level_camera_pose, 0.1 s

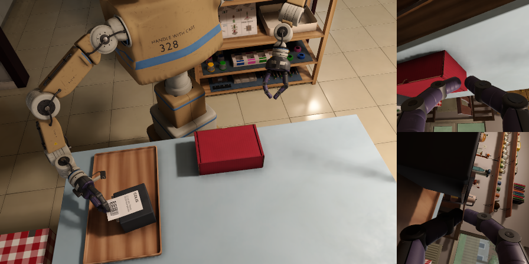R -367 970 510, 72 10 -69, 20 -98 7, 0, tips 0 -7 145, 0 6 146. L 226 918 949, -18 75 -64, 96 0 -27, 3, tips 0 10 146, 0 -10 146. Base. Camera 1054, -5 76 65, 100 7 0
R408742377572510431520402507000t500500500i500500500 L557730487482575436596500473003t500500500i500500500 B500500500

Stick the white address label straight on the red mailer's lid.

R407740377572510431520402507000t500509496i500486493 L555729484479575437595500469003
